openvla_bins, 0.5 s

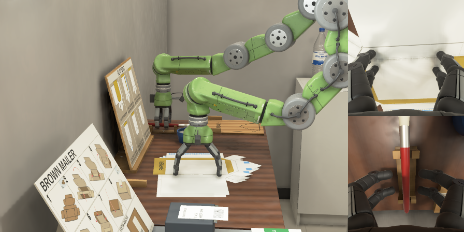R -43 47 2326, 0 97 24, -10 23 -97, 44, tips 18 -30 130, 18 30 131, -18 30 130, -18 -30 131. L 75 171 1838, 0 97 24, -100 -2 8, 120, tips 19 68 147, 18 -68 147, -18 -68 146, -18 68 147. Base. Camera 617, 0 -97 -24

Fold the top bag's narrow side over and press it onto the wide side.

128 115 124 128 128 128 89 128 128 128 128 128 128 128 128 128 128 128 128 128 128 128 128 128 128 244 128 128 128 128 128 128 128 128 128 128 128 128 128 128 128
